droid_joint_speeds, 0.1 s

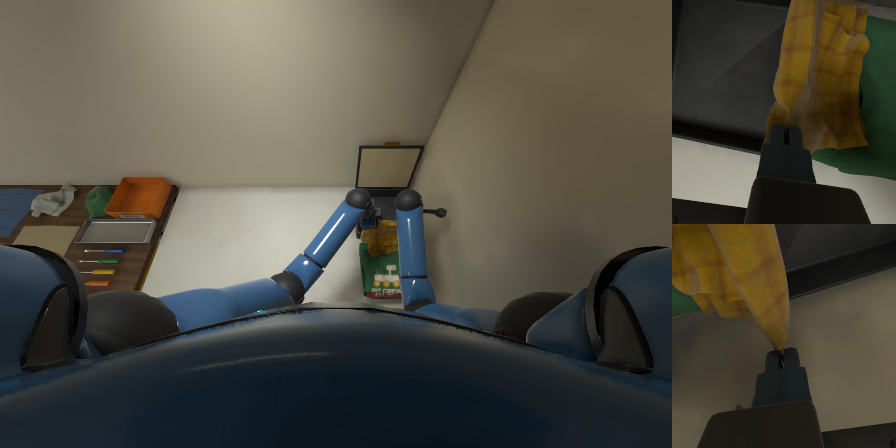R joints -1 3 102 -25 -94 -91, 487 -306 198, 16 -42 -89, 98 0 18, 2. L joints -37 18 84 11 -81 -54, 486 -145 199, 16 -36 -92, -99 0 -17, 2. Torso joints 829. Base. Head 0 63. Camera 94 0 955, 45 0 -89, 0 -100 0

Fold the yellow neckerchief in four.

[0.00, 0.17, -0.35, -0.01, 0.21, 0.11, 1.00, 0.09, 0.18, -0.41, 0.02, 0.23, -0.17, 1.00, 0.000, 0.000, 0.000, 0.00, 0.00, 0.00]
